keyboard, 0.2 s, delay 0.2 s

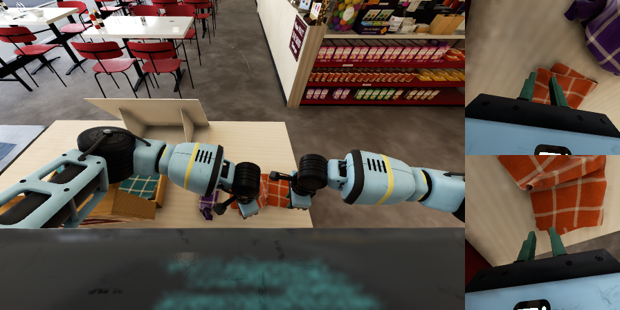R 205 577 248, 0 100 5, 12 -5 99, 28. L 34 580 223, 0 100 4, -37 -4 93, 28. Base. Head 0 52. Camera 622, 0 78 62, 100 0 0

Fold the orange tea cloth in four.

R> a1 f11 s1 L> f10
